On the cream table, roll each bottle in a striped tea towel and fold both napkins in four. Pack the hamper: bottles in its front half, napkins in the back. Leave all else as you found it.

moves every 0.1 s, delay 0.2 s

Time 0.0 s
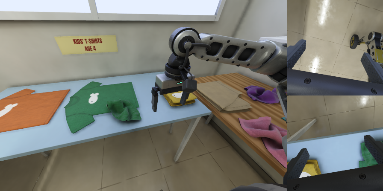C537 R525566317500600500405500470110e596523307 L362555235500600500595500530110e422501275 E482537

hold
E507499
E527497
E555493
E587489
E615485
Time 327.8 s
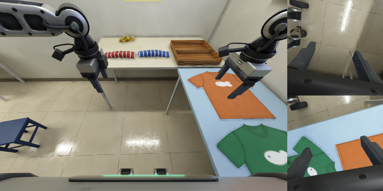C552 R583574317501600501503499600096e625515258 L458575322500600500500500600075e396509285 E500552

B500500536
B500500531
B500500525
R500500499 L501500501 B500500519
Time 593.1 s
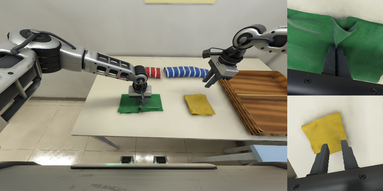C555 R578591330491600501504500600025e620518270 L496623323500600500400500500003e435535307 E500554

L500485500
L500485500
L500485500
L500485500
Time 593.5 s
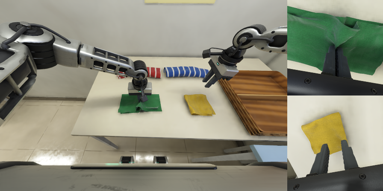C555 R578591330491600501504500600025e620518270 L496617324500600500400500499003e434531307 E500554

L500486500
L500486500
L500487500
L500489500
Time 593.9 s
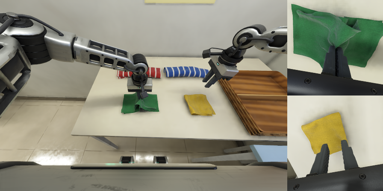C555 R578591330491600501504500600025e620518270 L496611324500600500400500499003e432527307 E500554

L500492500
L500495500
hold
hold
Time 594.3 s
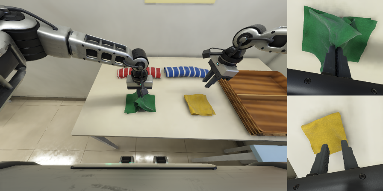C555 R578591330491600501504500600025e620518270 L496607324500600500400500499003e432525307 E500554

hold
L500498500
L500494500
L500490500500501500500
L500487500
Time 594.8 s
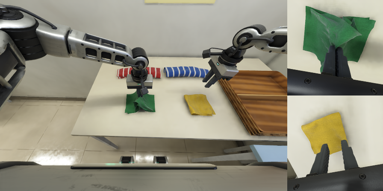C555 R578591330491600501504500600025e620518270 L496605324500600500400500499003e431525307 E500554

L500483500
L500480499499501500500
L502479500
L505481500500501500500
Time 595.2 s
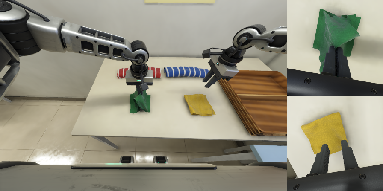C555 R578591330491600501504500600025e620518270 L496598324500600500400500501003e430521306 E500554

L510485500
L515489499
L519494499
L521498499500501500500
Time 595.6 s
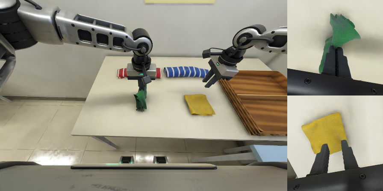C555 R578591330491600501504500600025e620518270 L501591323500600500400500502003e433518306 E500554

L521500498
L520501499
L520501499
L521501499
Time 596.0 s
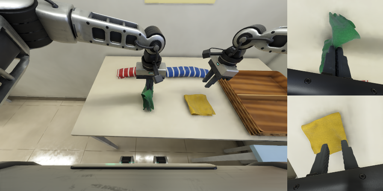C555 R578591330491600501504500600025e620518270 L510591323500600500400500503003e442518307 E500554

L521501499
L521500499
L521500499
L520501499
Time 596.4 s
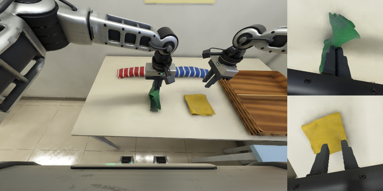C555 R578591330491600501504500600025e620518270 L519591322500600500400500503003e451520307 E500554

L520501499
L521501499500501500500
L521501499
L520500499
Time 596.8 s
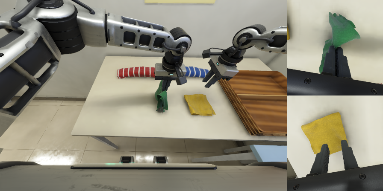C555 R578591330491600501504500600025e620518270 L528591322500600500400500504003e460521306 E500554

L518500499
L515500499
L511501499
L507501500
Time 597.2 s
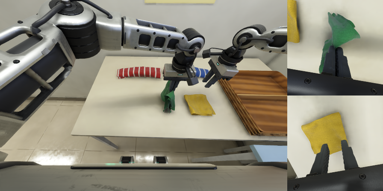C555 R578591330491600501504500600025e620518270 L536592321499600500400499504003e468523304 E500554

L503500500
hold
hold
hold
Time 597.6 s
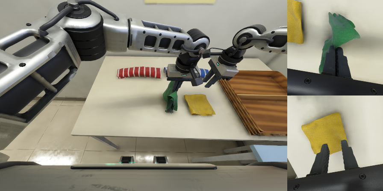C555 R578591330491600501504500600025e620518270 L538592321500600500400500504003e469523304 E500554

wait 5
L499502500500500499500
L497503500
L494506500500500498500
L492508500500500496500
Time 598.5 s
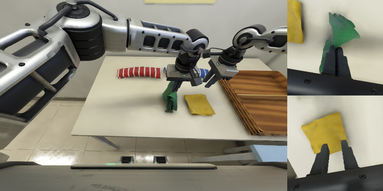C555 R578591330491600501504500600025e620518270 L537592321500600500400500504003e468524304 E500554

L489509500500500495500
L488510501500500495500
L487509501499500495500e478500504
L486508500499500495500e479501504
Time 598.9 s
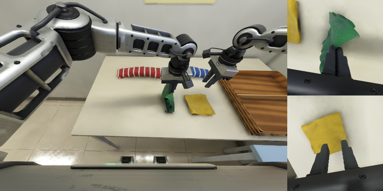C555 R578591330491600501504500600025e620518270 L533596322507600500400507504003e460525306 E500554

L485507500500500495500
L485507500500500495500
L485506501500500494500
L485506501500500494500
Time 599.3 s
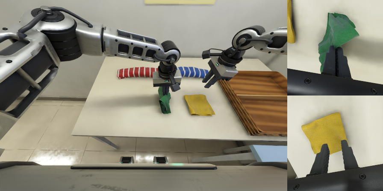C555 R578591330491600501504500600025e620518270 L526600322515599499401515504003e450527308 E500554

L484506500499501494500
L485507500499501494500
L486507501500500494500
L486508501500500493500
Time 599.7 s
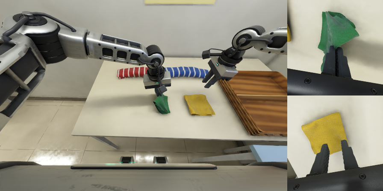C555 R578591330491600501504500600025e620518270 L520603322524597498403524504003e439529308 E500554

L486509501500500492500
L487509501500500492500
L488509500499500493500
L488509500499500493500
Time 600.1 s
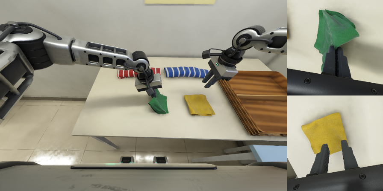C555 R578591330491600501504500600025e620518270 L514607322535594499406535504003e428533306 E500554

L488510500500500492500
L487510501500500492500
L487510501500500492500
L488509501500499492500
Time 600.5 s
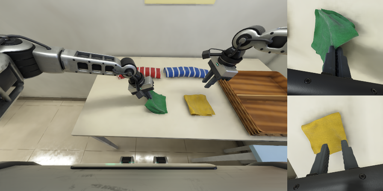C555 R578591330491600501504500600025e620518270 L508611322545589498411546504003e418539302 E500554

L488510500499499492500
L487510500499500492500
L487510501500500492500
L488510501500500492500
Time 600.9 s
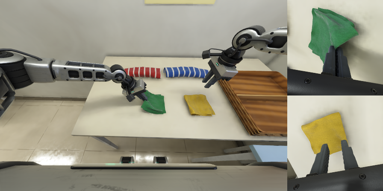C555 R578591330491600501504500600025e620518270 L502616323556583498417556503003e410545297 E500554

L488511500500500493500
L489510500500500493500
L490509500500500493500
L491508501499500494500
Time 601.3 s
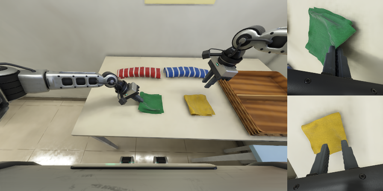C555 R578591330491600501504500600025e620518270 L497620323565576498424565503003e403551291 E500554

L494506501499500496500
L496503500500500497500
hold
hold
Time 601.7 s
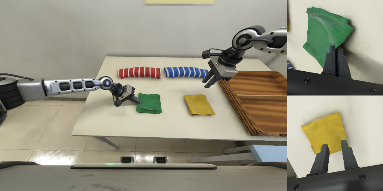C555 R578591330491600501504500600025e620518270 L494623323570571497429570503003e401555287 E500554

hold
L500500500500500500511
hold
hold
hold
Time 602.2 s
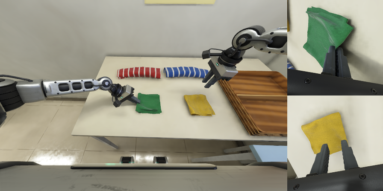C555 R578591330491600501504500600025e620518270 L494623323571571497429571503014e400555287 E500554

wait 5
L501500500e502489508
Le504480513
Le506478513
Le508480512
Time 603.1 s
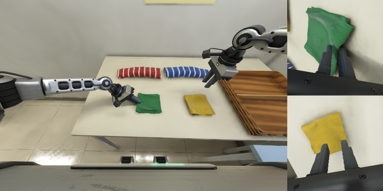C555 R578591330491600501504500600025e620518270 L494622323571571497429571502014e401550290 E500554

Le508480511
Le508482510
R500500500 Le508482509
Le510484509
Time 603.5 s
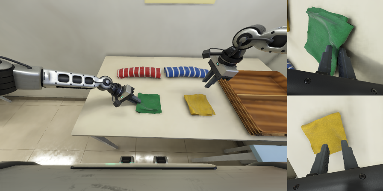C555 R578591330491600501504500600025e620518270 L494622323571571497429571503014e405542295 E500554

L500500500e510486508
Le508489506
Le507489505
Le509487506
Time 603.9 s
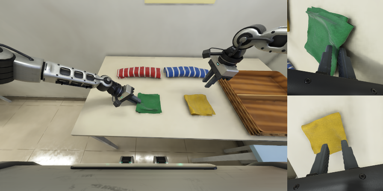C555 R578591330491600501504500600025e620518270 L494622323571571497429571503014e408535298 E500554

Le510488506
Le509490505
hold
L500500500499498500500e503496502
